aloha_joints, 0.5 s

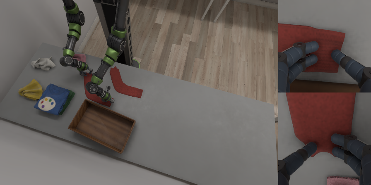R joints -8 -6 88 37 -99 67, 378 -116 798, 0 0 -100, 51 -86 0, 22, tips 0 -21 146, 12 18 147, -12 19 147. L joints -16 21 54 -39 -85 -73, 562 156 798, 0 0 -100, 9 100 0, 20, tips 0 19 145, 12 -18 146, -12 -18 146. Torso joints 738. Base. Camera 783 476 1835, -33 -9 -94, -28 96 1
[-0.279, 0.373, 0.944, -0.689, -1.492, -1.268, 0.16, 0.000, 0.019, 0.145, 0.012, -0.018, 0.146, -0.012, -0.018, 0.146, -0.133, -0.096, 1.538, 0.641, -1.723, 1.175, 0.18, 0.000, -0.021, 0.146, 0.012, 0.018, 0.147, -0.012, 0.019, 0.147, 0.738, 0.000, 0.000, 0.000]

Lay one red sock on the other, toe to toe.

[-0.294, 0.379, 0.931, -0.685, -1.497, -1.252, 0.03, 0.000, 0.010, 0.145, 0.012, -0.008, 0.146, -0.012, -0.010, 0.146, -0.132, -0.097, 1.535, 0.641, -1.721, 1.173, 0.05, 0.000, -0.012, 0.145, 0.012, 0.010, 0.146, -0.012, 0.009, 0.146, 0.738, 0.000, 0.000, 0.000]
